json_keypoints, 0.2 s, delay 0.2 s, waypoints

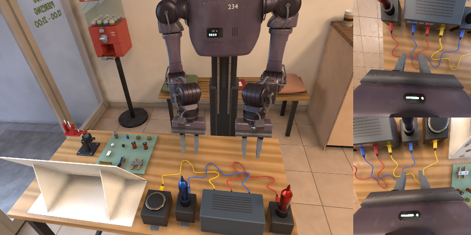R 519 -101 162, 27 0 -96, 0 -100 0, 34. L 518 108 160, 27 0 -96, 0 -100 0, 34. Base. Camera 1110 28 772, -77 -21 -61, -19 98 -11
{"right": {"points": [486.3, -100.3, 277.0, 519.1, -74.0, 161.5, 518.9, -127.5, 161.7]}, "left": {"points": [485.8, 108.7, 276.0, 518.2, 81.5, 160.6, 518.3, 135.1, 160.4]}, "base": [0.0, 0.0, 0.000]}

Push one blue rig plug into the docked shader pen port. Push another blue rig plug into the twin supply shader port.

{"done": true}
